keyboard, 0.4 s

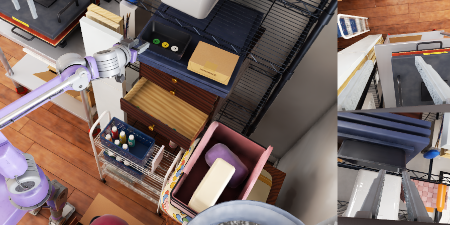R -20 900 809, 41 47 78, -91 10 41, 31. L -503 1008 1046, 0 100 0, -87 0 49, 80. Camera 2251, 7 86 50, 100 -9 0

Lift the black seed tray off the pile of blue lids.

R> d10 r6 w71 i6 q1 l4 x3
